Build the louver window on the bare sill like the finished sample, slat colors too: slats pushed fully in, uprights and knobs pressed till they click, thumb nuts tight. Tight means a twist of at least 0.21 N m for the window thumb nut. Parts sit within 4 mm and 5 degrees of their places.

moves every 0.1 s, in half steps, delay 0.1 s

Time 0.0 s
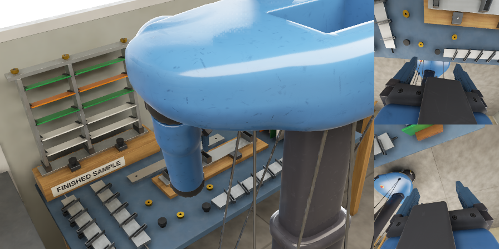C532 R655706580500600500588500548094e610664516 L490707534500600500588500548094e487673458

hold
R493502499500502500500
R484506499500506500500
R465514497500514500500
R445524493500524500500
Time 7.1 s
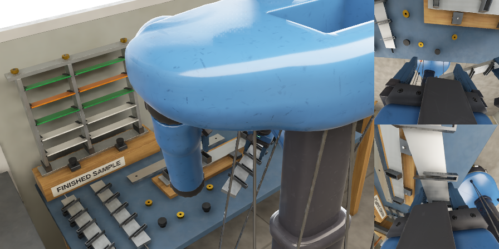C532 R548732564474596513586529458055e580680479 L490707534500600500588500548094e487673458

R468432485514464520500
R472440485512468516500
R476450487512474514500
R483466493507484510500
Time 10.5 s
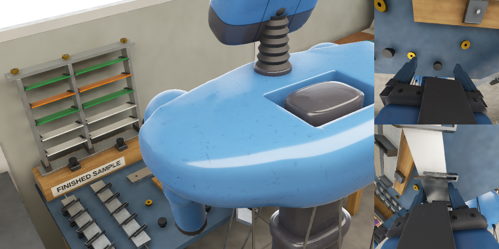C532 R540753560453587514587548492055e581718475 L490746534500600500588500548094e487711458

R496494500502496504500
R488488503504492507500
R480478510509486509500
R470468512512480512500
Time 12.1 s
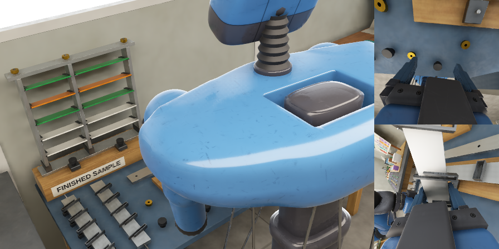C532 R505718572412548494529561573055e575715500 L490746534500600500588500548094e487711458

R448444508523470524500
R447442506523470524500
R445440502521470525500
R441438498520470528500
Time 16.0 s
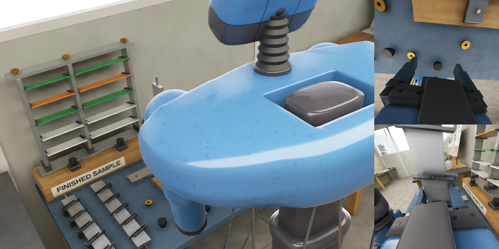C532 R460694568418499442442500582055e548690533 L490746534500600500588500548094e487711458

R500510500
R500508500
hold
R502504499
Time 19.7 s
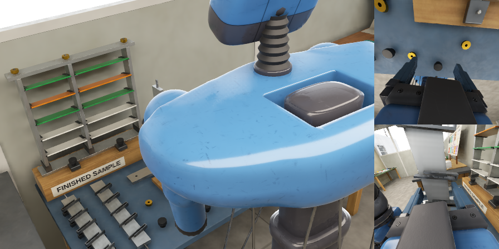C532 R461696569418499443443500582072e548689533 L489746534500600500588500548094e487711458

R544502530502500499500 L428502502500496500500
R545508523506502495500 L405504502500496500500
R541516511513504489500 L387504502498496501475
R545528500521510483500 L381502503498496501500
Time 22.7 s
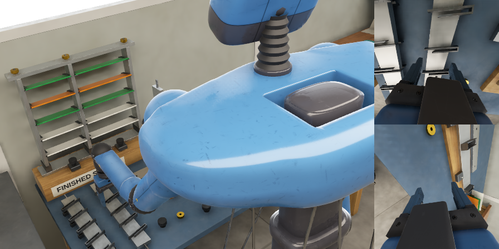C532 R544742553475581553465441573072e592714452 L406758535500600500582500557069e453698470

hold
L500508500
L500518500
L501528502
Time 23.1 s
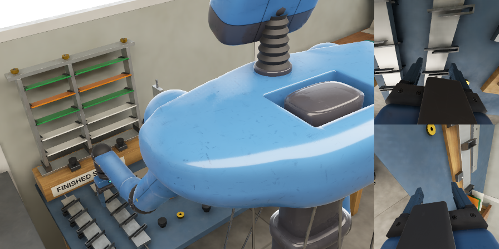C532 R544742553475581553465441573072e592714452 L406759535500600500582500557069e453698470

L501532502
L500528500
L498522501502500499500
L500514500
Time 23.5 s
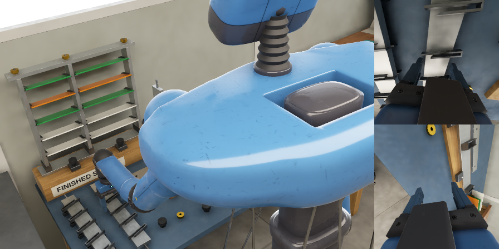C532 R544742553475581553465441573072e592714452 L406766535500600500582500557069e452697471

L500506500
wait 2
L500498500500500500460
L500500500500500500460
L500500500500500500460
hold
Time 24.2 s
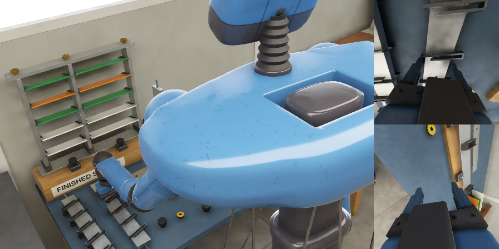C532 R544742553475581553465441573072e592714452 L406767536500600500582500557069e452697471

hold
L500498500500500500460
L500498500500500500490
L500498500500500500490
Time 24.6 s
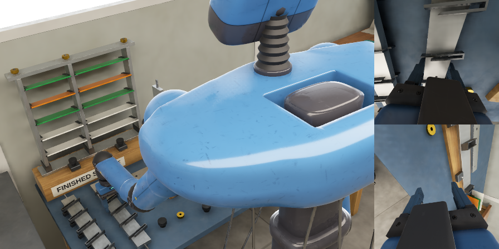C532 R544742553475581553465441573072e592714452 L406767536500600500582500557055e452697471

L500498500500500500490
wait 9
R510496506 L500486500
R522494514 L502474499
R540488527499500498500 L501460497
R560482540497500499500 L504448498499498498500
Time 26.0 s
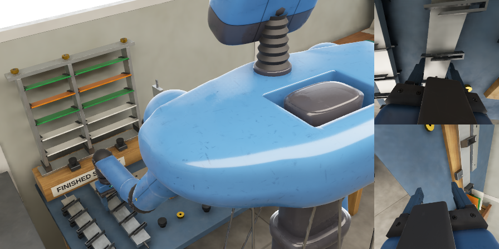C532 R547741555476581553464442573072e590715452 L406764535500600501582500557055e452698470

R578478551497500499500 L517450498502494495500
R588476557 L536462496504490489500
R588478548 L560470491507484483500
R580482532503500501500 L579468488513478476500
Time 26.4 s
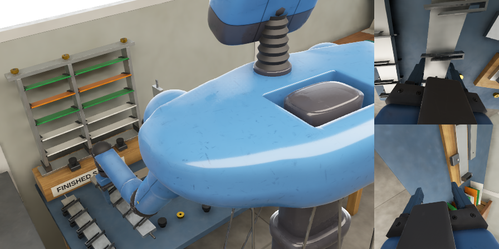C532 R562737565476582552464442573072e581717460 L410755535504600502579495561055e454700468

R561488519 L596468482515474472500
R539492512 L607466478515474471500
R519494506 L613466480515474471500
L614466482514474469500
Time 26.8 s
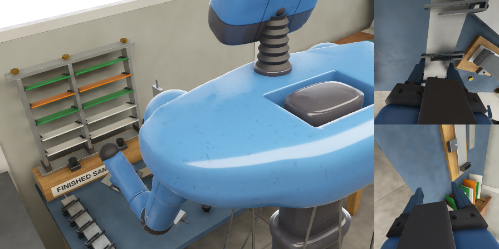C532 R576734571475581553464441573072e579718466 L434747531523596518560472574055e462708458

L615466479514476469500
L614464478514476469500
L611462477511476468500
L610460475511478468500
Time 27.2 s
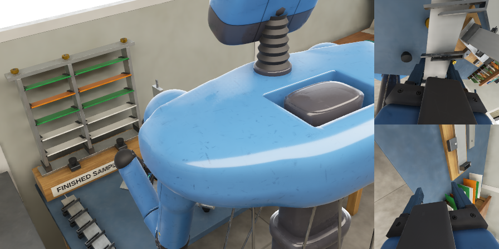C532 R576734571475581553464441573072e579718467 L456740527537587531539455580055e473715444

L610458475513478467500
L608458474513476467500
R502500499 L606456475511476468500
L602456477511478468500
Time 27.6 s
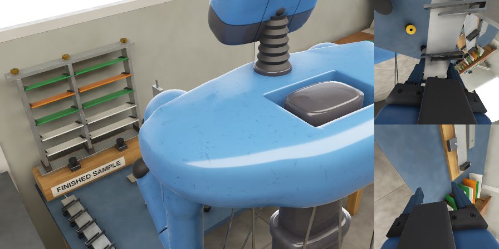C532 R576734571475581553464441573072e579718467 L482730520550572548508441580055e484718427

L588462479510482471500
L569468482508486476500
L547478488505492484500
L528486493504496489500
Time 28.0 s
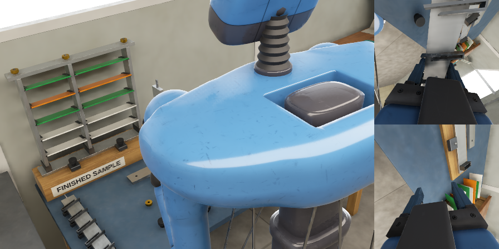C532 R577734571475581553464441573072e579718467 L500723516555559559486437576055e490717411

L512492497
L504496498
hold
hold
L500498500499498498500
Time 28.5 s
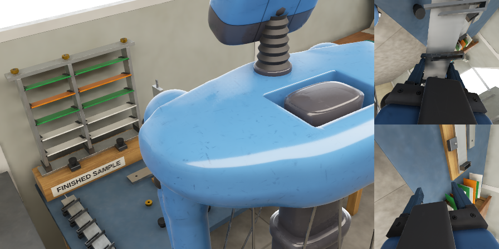C532 R577734571475581553464441573072e579718467 L502721515556557560484436575055e490717408

hold
B502497499
B507489496
B513478491
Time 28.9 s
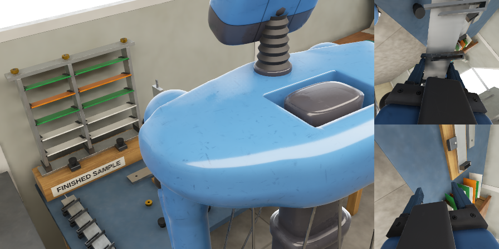C532 R577733571476581553464441573072e579718467 L503721516556556560483437575055e491717409

B519468486
B524459483
B528452481
B530448479
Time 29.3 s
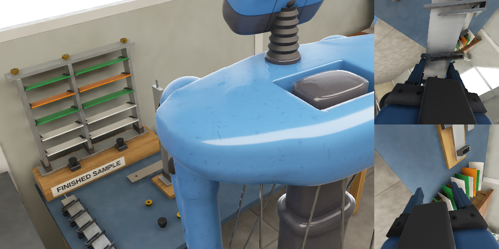C532 R593734585478581554468441574072e589718479 L516721533559557558486437576055e498717424

B531448479
B529450480
B527454481
B522462484
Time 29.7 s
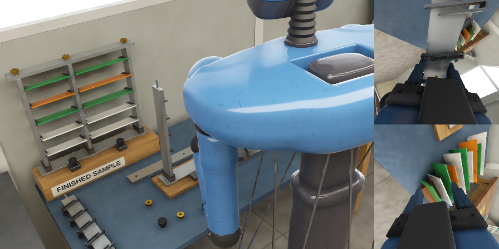C532 R614734602481581555472442576072e606718499 L535722555562557554491437577055e511717450

B517471488
R496494495502500499500 B511481492
hold
hold
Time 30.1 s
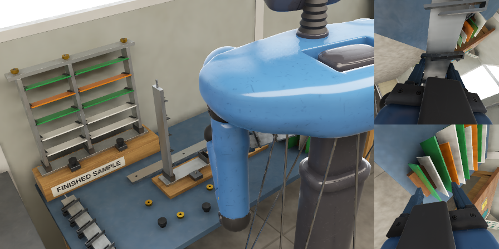C532 R630734614483581556475441577072e616718510 L548722569564557552494437577055e520717464

hold
L498498496
R503502501
hold
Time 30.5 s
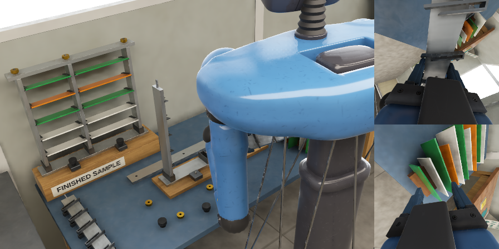C532 R628733612483581557475441577072e616718510 L547721568564556552493437577055e520717464

hold
hold
hold
hold
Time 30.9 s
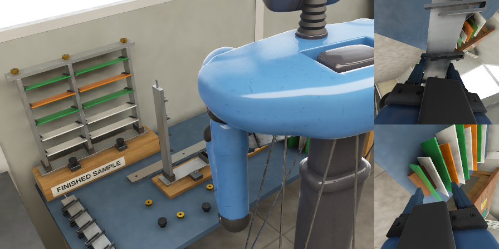C532 R629734613483581556475441577072e616718510 L548722568564557552494437577055e520717464

L502496508500500496500
L503492521498498492500
L505486538495496485500
L507480555493496477500
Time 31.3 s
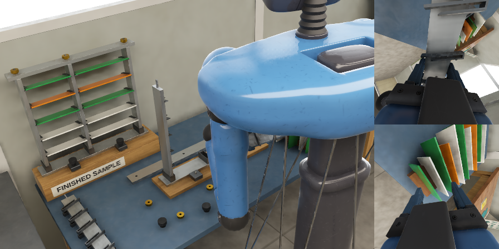C532 R629734613483581556475441577072e616718510 L548721572566555552490438578055e520717466

L508474576491494469500
L509468591490492465500
L509466596489492463500
L509464596488492461500
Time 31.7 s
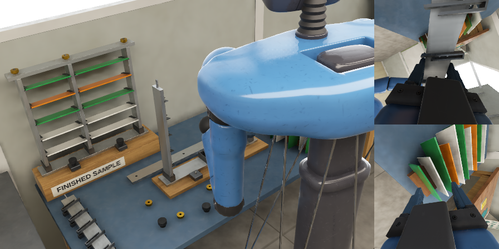C532 R629734613483581556475441577072e616718510 L550716587574543551475447581055e518718483

L509462596488492461500
L509464596488492461500
L508466594488490461500
L507468592488490461500
